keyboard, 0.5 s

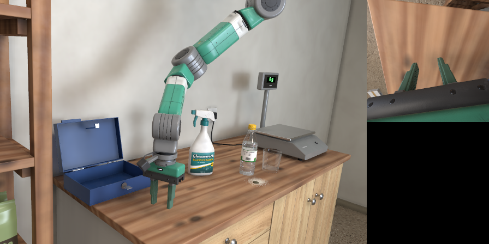R -31 414 845, 0 100 0, -90 0 43, 42. Base. Camera 470, 2 20 98, 100 -7 0

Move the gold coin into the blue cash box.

B -102 36 1.1
